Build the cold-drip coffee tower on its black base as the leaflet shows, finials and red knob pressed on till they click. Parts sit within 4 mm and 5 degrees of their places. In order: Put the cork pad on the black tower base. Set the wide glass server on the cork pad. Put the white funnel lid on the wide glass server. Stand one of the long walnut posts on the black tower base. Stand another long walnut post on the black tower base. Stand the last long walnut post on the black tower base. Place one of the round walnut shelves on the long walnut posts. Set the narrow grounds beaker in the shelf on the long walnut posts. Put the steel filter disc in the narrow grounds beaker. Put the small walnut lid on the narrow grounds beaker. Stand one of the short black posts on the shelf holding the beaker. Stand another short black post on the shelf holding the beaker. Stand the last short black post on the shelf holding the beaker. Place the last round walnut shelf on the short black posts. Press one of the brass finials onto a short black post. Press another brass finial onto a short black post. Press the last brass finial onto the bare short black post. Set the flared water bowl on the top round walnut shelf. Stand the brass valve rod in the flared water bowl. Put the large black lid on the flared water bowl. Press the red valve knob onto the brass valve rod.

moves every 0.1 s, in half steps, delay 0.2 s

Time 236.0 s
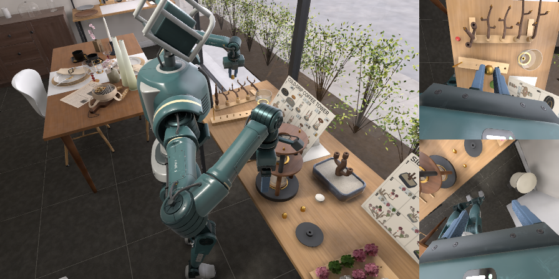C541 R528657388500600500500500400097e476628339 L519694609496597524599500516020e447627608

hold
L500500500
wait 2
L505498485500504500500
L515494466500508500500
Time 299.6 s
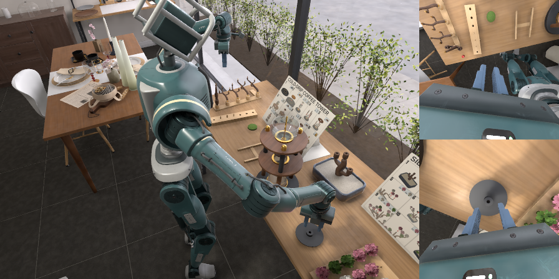C541 R582747398500600500591500458040e524655368 L507657572500600499492499400016e446629608

R500508500
R500518500
R498532501
R498542501
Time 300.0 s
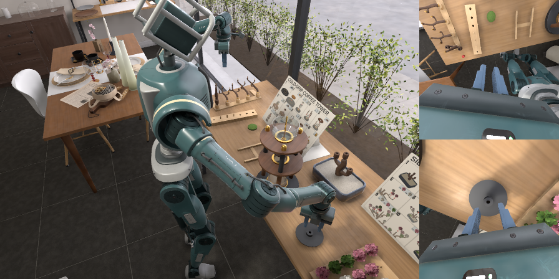C541 R582748398500600500591500458040e524655368 L507657572500600500492500400016e446629608

R498544501
R501538502
R500526500
R500514500
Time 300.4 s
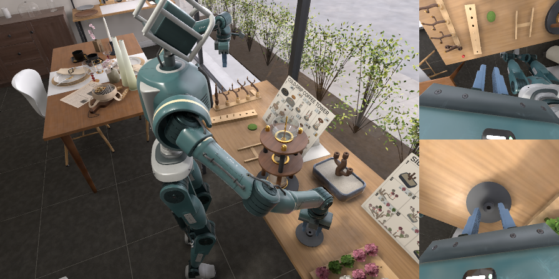C541 R582757398500600500591500458040e524659371 L507657572500600500492500400016e446629608

R500506500
hold
hold
R500500500500500500477
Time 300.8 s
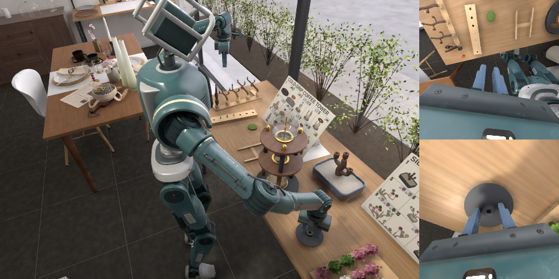C541 R582759398500600500591500458040e525662374 L507657572500600500492500400016e446629608

hold
hold
hold
hold
hold
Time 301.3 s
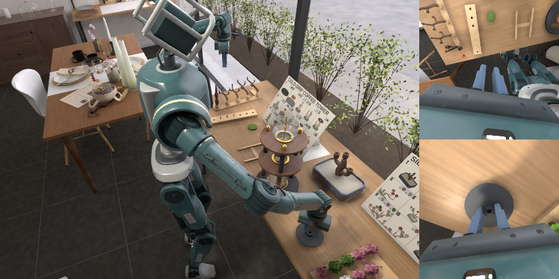C541 R582759398500600500591500458025e525662374 L507657572500600500492500400016e446629608

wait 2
R500492500
R500482500
R500458504
R497436511e500462475
R497416523e498452471
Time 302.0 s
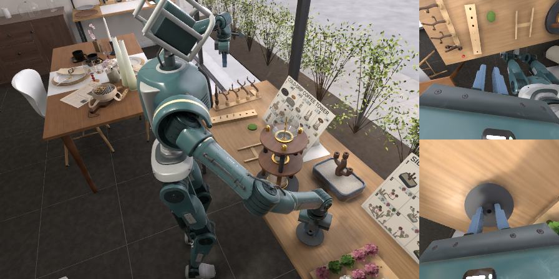C541 R582757398500600500591500458025e525661373 L507657572500600500492500400016e446629608

R496406532
R497398539
R495396540
R496396541
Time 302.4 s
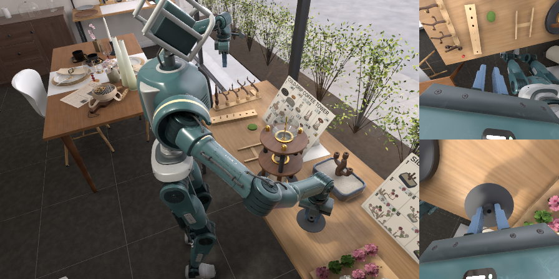C541 R581738404501600500591499458025e524652367 L507657572500600500492500400016e446629608

R496398541
R496398541
R496398541
R497398543
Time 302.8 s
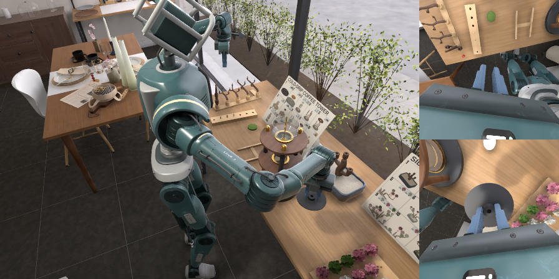C541 R580715413500600500591500458025e525643365 L507657572500600500492500400016e446629608

R496398541e516460512
R496396541e518458515
R496396541e521456520
R496398541
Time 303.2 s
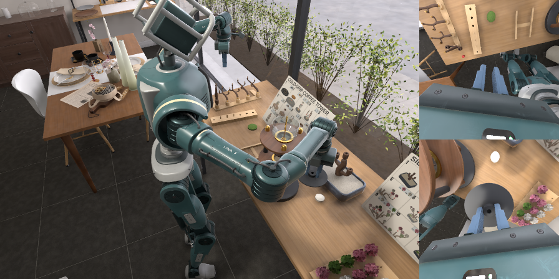C541 R580692422500600500591500458025e528636366 L507657572500600500492500400016e446629608

R496398541
R496398541
R497400543
R497412550
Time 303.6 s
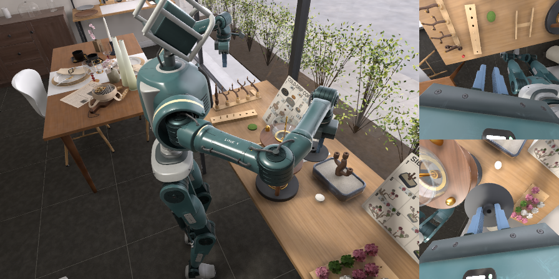C541 R579670431500600500591500458025e532626371 L507657572500600500492500400016e446629608

R495428560e521446548
R494454575e520448555
R495476584
R496494569
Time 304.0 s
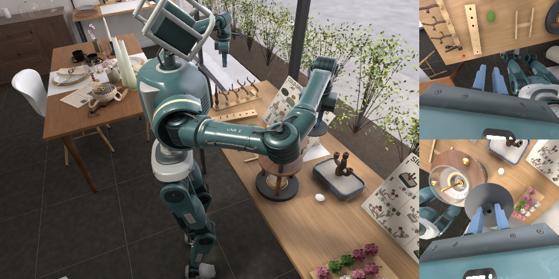C541 R578652443500600500591500458025e537616380 L507657572500600500492500400016e446629608

R496498546
R499500522
hold
hold
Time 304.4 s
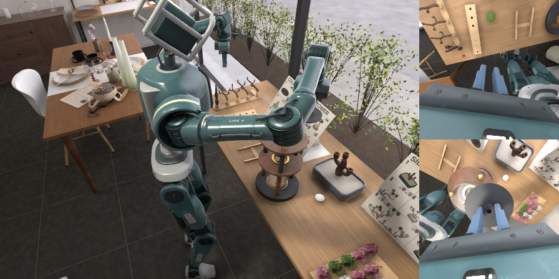C541 R577650456500600500591500458025e541612391 L507657572500600500492500400016e446629608

hold
hold
R490502506
R478506510
R461510520
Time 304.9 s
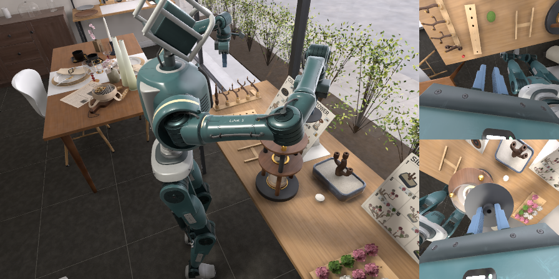C541 R577651456500600500591500458025e541612392 L507657572500600500492500400016e446629608

R448514530
R446518531
R455522526
R471522514
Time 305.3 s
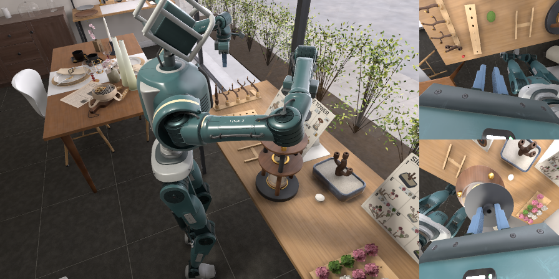C541 R567653461500600500591500458025e541613392 L507657572500600500492500400016e446629608

R488518507
R497512502
R500506500
hold
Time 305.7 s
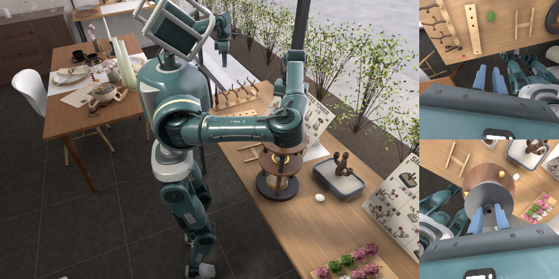C541 R562657464500600500591500458025e542614393 L507657572500600500492500400016e446629608

hold
R500500500
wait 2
R500506500
R500514500
R500526500
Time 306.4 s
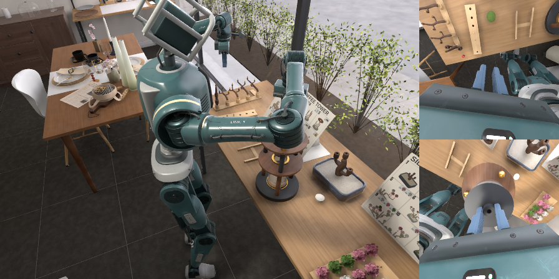C541 R562658464500600500591500458025e542615393 L507657572500600500492500400016e446629608

R500534500
R500532500
R500524500
R500516500
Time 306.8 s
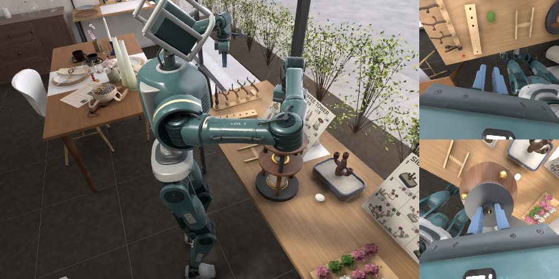C541 R562664464500600500591500458025e542617392 L507657572500600500492500400016e446629608

R500508500
hold
hold
R500502500
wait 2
R500502500500500500514
R500502500500500500511
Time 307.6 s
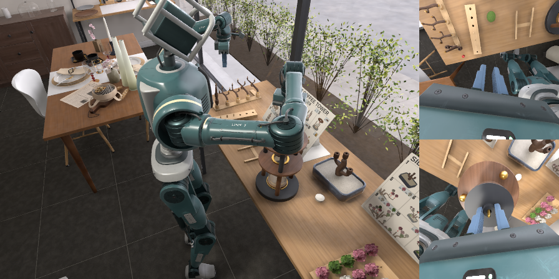C541 R562667464500600500591500458025e542619392 L507657572500600500492500400016e446629608

hold
hold
hold
hold
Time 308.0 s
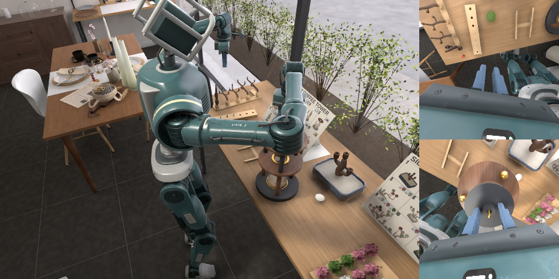C541 R562667464500600500591500458039e542619392 L507657572500600500492500400016e446629608

hold
hold
R500490500 L494512506500500500520
R499478498 L490526515500498496500
R495460491 L483548526500496491500
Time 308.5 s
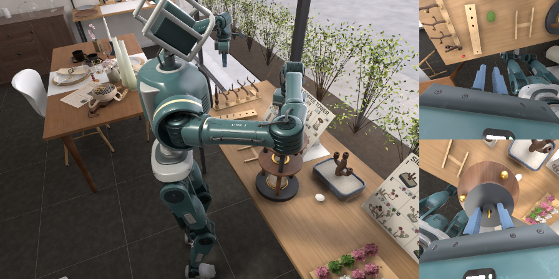C541 R562667464500600500591500458036e542619392 L507657572500600500492500400016e446629608

R489448481 L474568535500496488500e413530476
R478456457 L468580541500496488500e405534467
R469474435 L469584543499496487500e404528458
R463490415 L469584543499496487500e409520453
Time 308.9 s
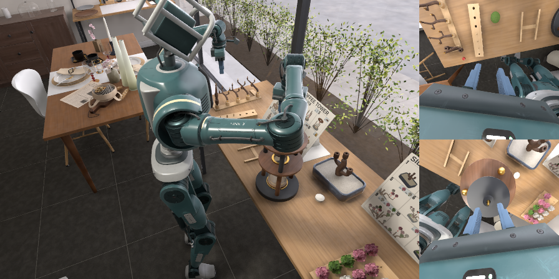C541 R560658461500600501591500458036e541616390 L503669578506600499495500400036e433633605

R458498406 L467584544501496486500e417518448
R454502404498500501500 L468584546501496486500
R454500404 L468586546499496487500
R456502403 L468586546499494487500e446512455
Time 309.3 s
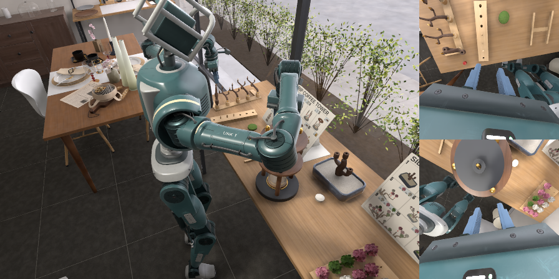C541 R552656442501600501591500458036e533616374 L496688588517599499498500400036e413638594

R456502403 L468584546501494486500e457516458
R454502404 L468584546501496486500e469500469
R455500406 L468584546501496486500e484474488
R457502405 L469586547501494486500e499462505
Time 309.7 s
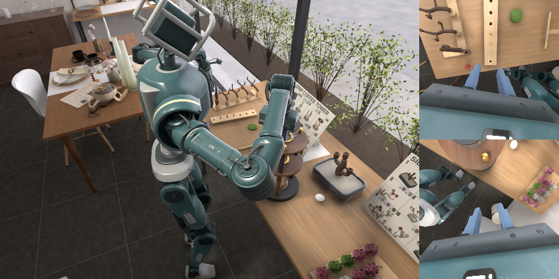C541 R543656421501600500591500458036e516620356 L489707598527596500501500400036e402641585

R457502405 L469584547501494486500e506476510
R459500408 L468584546501496486500e508508507
R461500416 L468584546501496486500e504532500
R471502438 L472582544499496487500e504548495
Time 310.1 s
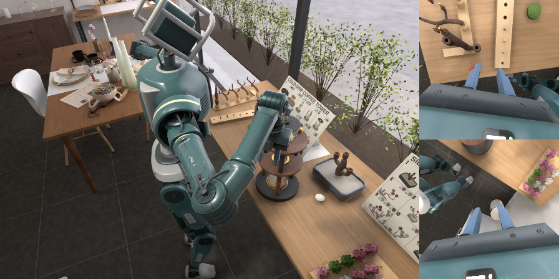C541 R533657400500600500591500458036e494624343 L482726608537593502505500400036e401635584

R483500462 L473574538500496488500e502558487
R493500483 L480556530502496492500
R499500494 L488536519501498495500
L495516507
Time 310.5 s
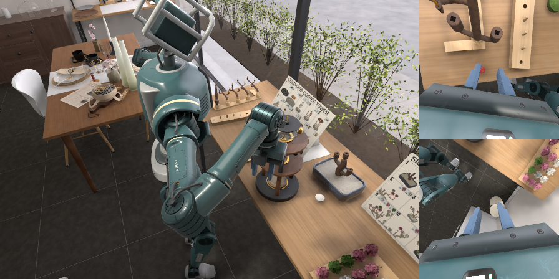C541 R528656388500600500591500458036e477628340 L476743618545589503508500400036e402645583

L498504501
hold
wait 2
L501508502
L500518504e504522495
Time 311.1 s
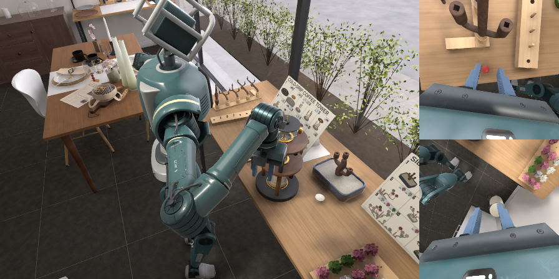C541 R528657388500600500591500458036e477628340 L475746619547588504508500400036e402650582

L502532508e501562469
L501544506e504586454
L501548502e511578459
L500544500e514560469
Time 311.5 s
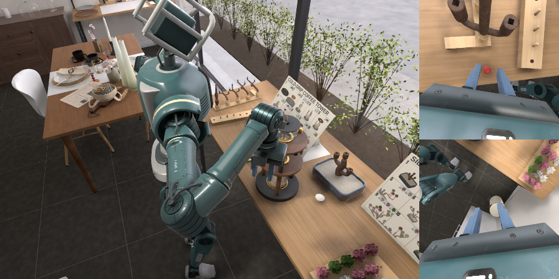C541 R528657388500600500591500458036e477628340 L475750620547588504508500400036e402656579

L500530500e511538480
L500516500500498500500e507520489
L500506500
hold
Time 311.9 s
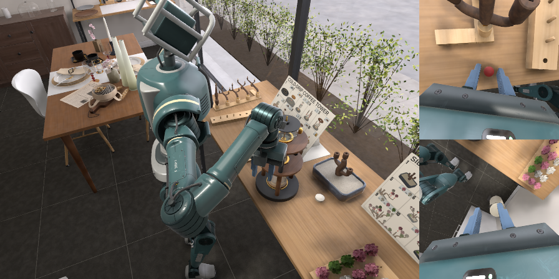C541 R528657388500600500591500458036e477628340 L475759621547588504508500400036e405670572

hold
L500500500500500500476
hold
hold
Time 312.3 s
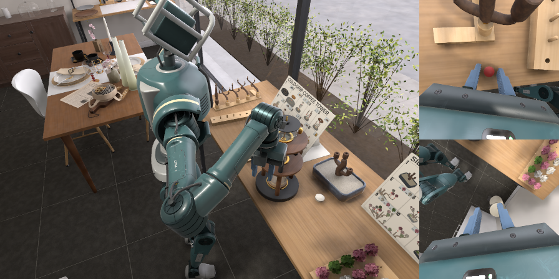C541 R528657388500600500591500458036e477628340 L475760621547588504509500400036e405671571

hold
hold
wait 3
L500492500
L500482500e492480509
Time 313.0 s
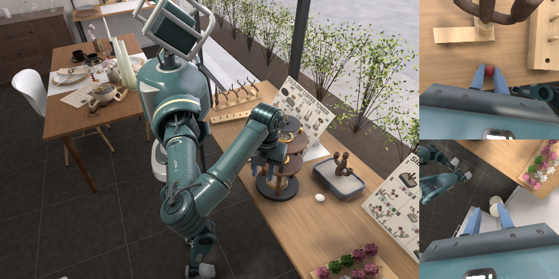C541 R528657388500600500591500458036e477628340 L475760621547588504509500400021e405671572

L501462497e484466512
L504442491e476460507
L511420482e468450500
L515408473e469448499
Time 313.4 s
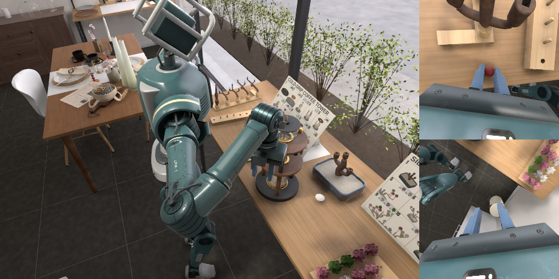C541 R528657388500600500591500458036e477628340 L475756621547588504509500400021e403667573

L519402468e469446495
L521400465500500500500e473450493
L521400465e474452492
L520400463e482460492
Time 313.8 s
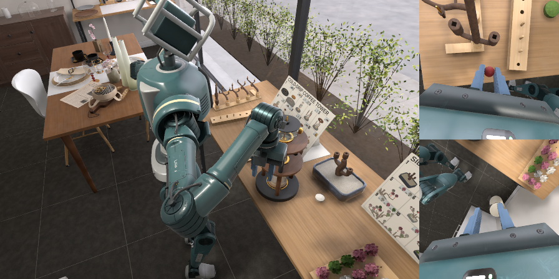C541 R528656388500600500591500458036e477628340 L478736615547588504509500400021e397655573

L520400463500500500500e483464491
L521402465e486470492
L521402465e491470496
L520400463e495472499
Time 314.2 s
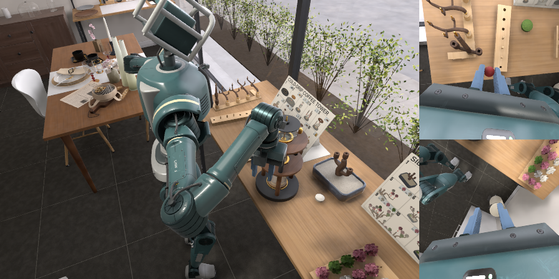C541 R528657388500600500591500458036e477628340 L483715607546588504509500400021e392646571

L520400463e497476502
L521402465e503478510
L521402465e506482515
L523400464500500500500e510486522
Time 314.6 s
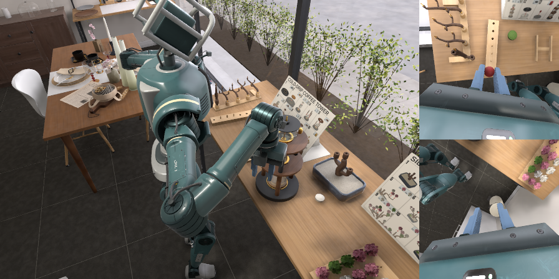C541 R528657388500600500591500458036e477628340 L487693599546588504509500400021e390640570

L522400462e520486530
L521400465e526484538
L521402465e532482544
L523402464e544482553
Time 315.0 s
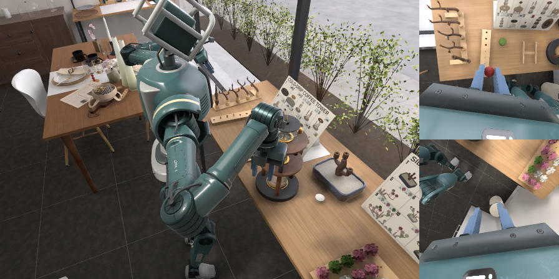C541 R528656388500600500591500458036e477628340 L492671591546588505509500400021e393636575

L523400464
L522400467
L523402464
L526406460499500498500e589468562
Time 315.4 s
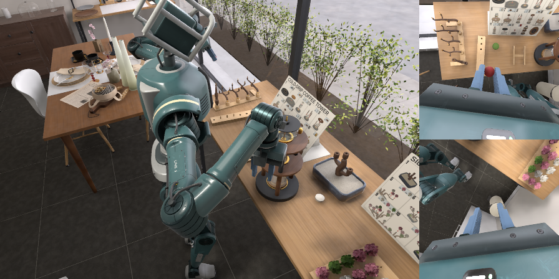C541 R528657388500600500591500458036e477628340 L496649583546589505509500400021e402631586

L531426450e605474562
L537452440e623482559
L541480431
L542502425499500498500
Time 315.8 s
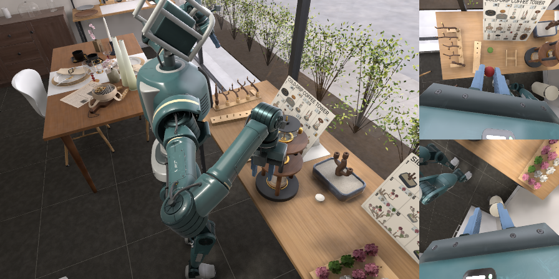C541 R528656388500600500591500458036e477628340 L502630573546588504509500400021e420624599

R500500500 L548512422e683520522
L549516417497500499500e688510499
L552516410e659484480
L552518406e630460465
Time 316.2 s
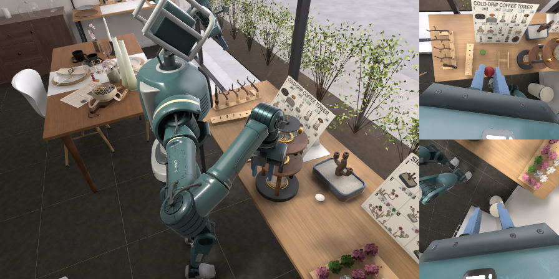C541 R528656388500600500591500458036e477628340 L511629557547588504509500400021e455625608

L551518404e609452461
L551518404497502499500e592446452
L552518406e579442445
L552518406e568438442
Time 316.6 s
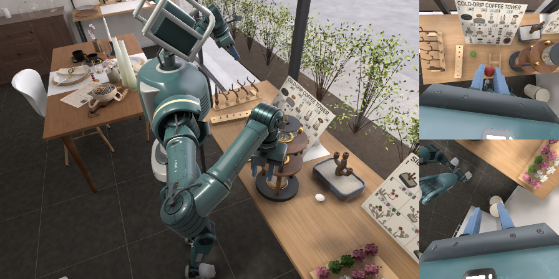C541 R528657388500600500591500458036e477628340 L522633537546589505509501400021e486618602

L552518406e568446434
L552516406e574464423
L552518406e572478420
L554518405e567488416
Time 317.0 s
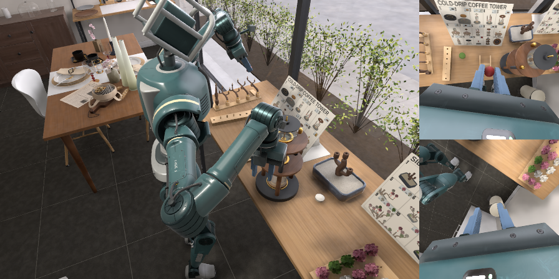C541 R528657388500600500591500458036e477628340 L533638517546588505509501400021e503606588

L554518405
L552518406
L553518407
L555518406
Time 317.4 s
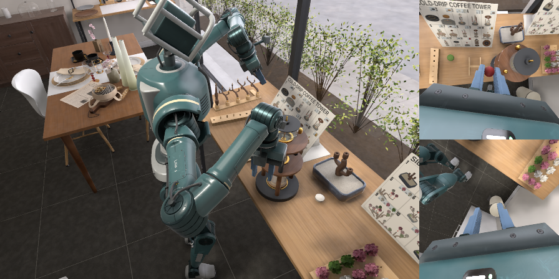C541 R528657388500600500591500458036e477628340 L545642497546588505509501400021e518602569

L553518407
L551518411
L542514428
L530510451
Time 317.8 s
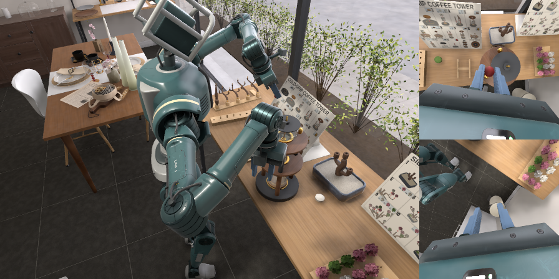C541 R528657388500600500591500458036e477628340 L556646477547588506510501400021e527603549

L517504474
L508502491
hold
L503500501498500501500
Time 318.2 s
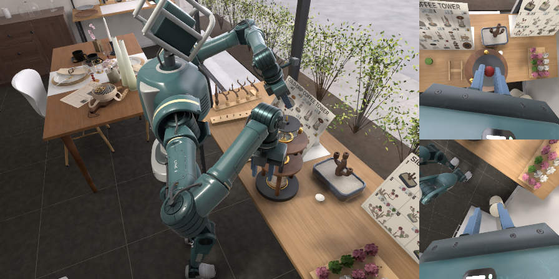C541 R528657388500600500591500458036e477628340 L562648465547588505509501400021e530604538

hold
hold
hold
L499504498
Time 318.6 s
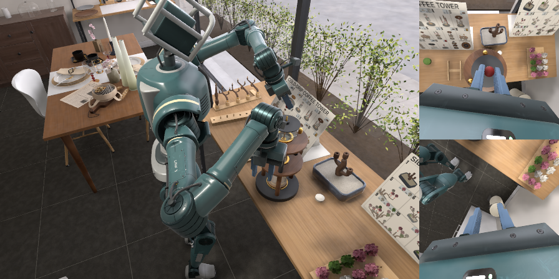C541 R528657388500600500591500458036e477628340 L563648465547588504509500400021e530605538

L498510497
L497520495
L499526494
L499528494
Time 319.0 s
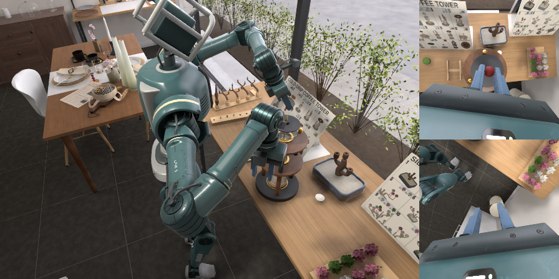C541 R528657388500600500591500458036e477628340 L563650464547588504509500400021e530605538

L498526497
L499520498
L499512498
L499506498
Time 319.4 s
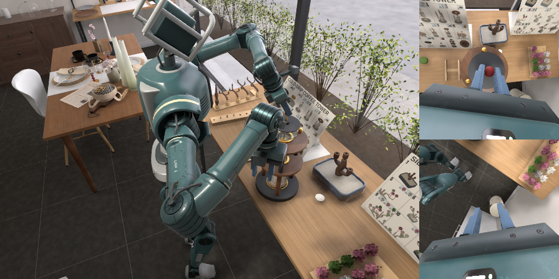C541 R528657388500600500591500458036e477628340 L562655463547588504509500400021e531608537

hold
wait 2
L500504500
L501508502
L501510502
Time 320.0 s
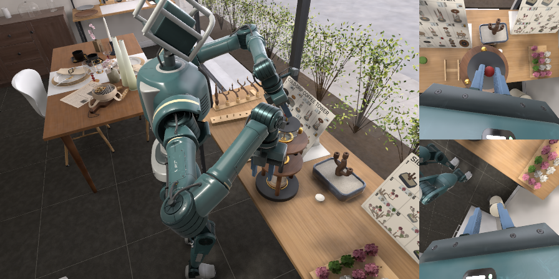C541 R528657388500600500591500458036e477628340 L562657463547588504509500400021e531609537

L500510500
L500510500
L500510500
L500510500
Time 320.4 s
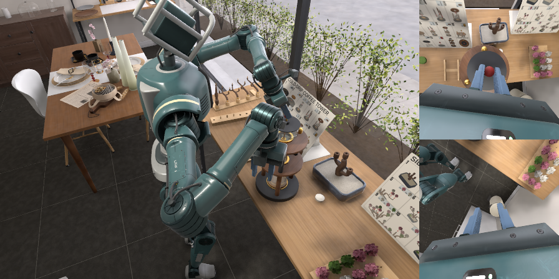C541 R528657388500600500591500458036e477628340 L562659463547588504509500400021e531610537

L500510500
hold
hold
hold
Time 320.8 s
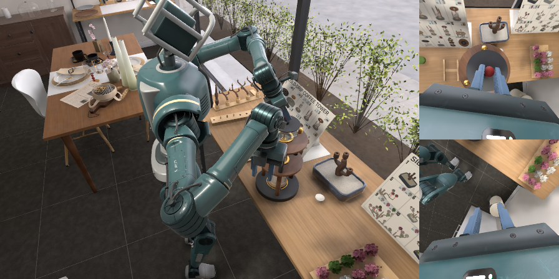C541 R528657388500600500591500458036e477628340 L562661463547588504509500400021e532611537

hold
hold
L500500500500500500514
L500500500500500500511
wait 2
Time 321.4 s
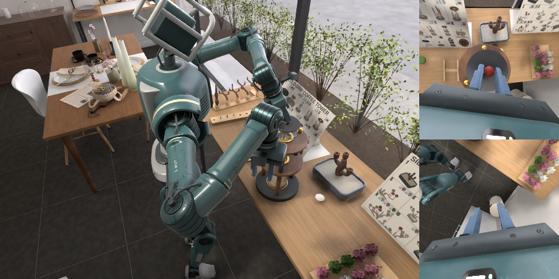C541 R528657388500600500591500458036e477628340 L562661463547588504509500400029e532611537

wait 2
L500492500
L500482500
L499462503
L495448512500500500528
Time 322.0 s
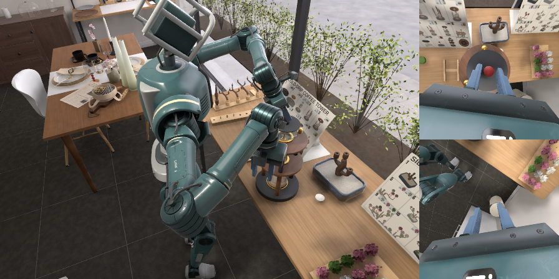C541 R528657388500600500591500458036e477628340 L562660463547588504509500400032e532610537

L486448531
L476458551
L466472570
L460482583
